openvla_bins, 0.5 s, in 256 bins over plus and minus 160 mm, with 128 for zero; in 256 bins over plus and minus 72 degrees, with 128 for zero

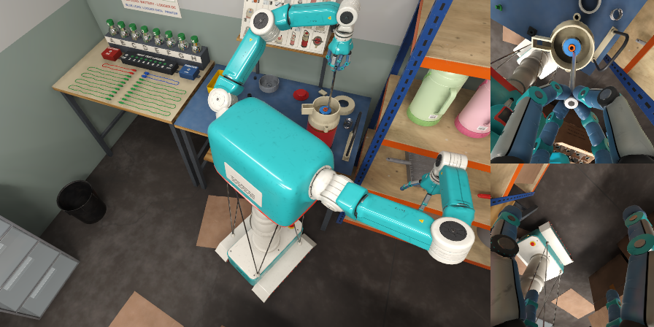R 663 120 1126, 8 57 82, -47 74 -47, 126, tips 0 -72 124, 72 0 123, 0 73 123, -73 0 123. L 347 -370 1155, 6 57 82, 59 -68 43, 10, tips 0 11 123, 12 0 123, 0 -13 123, -12 0 122. Base. Camera 2019, -6 -56 -82

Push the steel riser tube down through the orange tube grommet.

128 128 128 128 128 128 255 128 128 128 128 128 128 128 128 128 128 128 128 127 127 128 128 128 128 0 128 128 128 128 128 128 129 128 129 128 128 128 128 128 128
